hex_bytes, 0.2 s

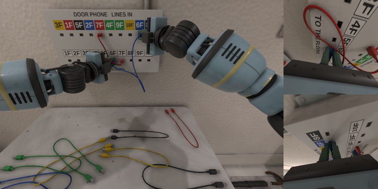R -1 39 524, -51 0 86, 0 100 0, 12. L -131 145 528, 39 0 92, 0 -100 0, 12. Base. Head 2 31. Camera 1205, 0 52 86, 100 0 0

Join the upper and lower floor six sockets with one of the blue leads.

8018008007FD7F4800BED8017FF8007F27F1805BEE800800800800800
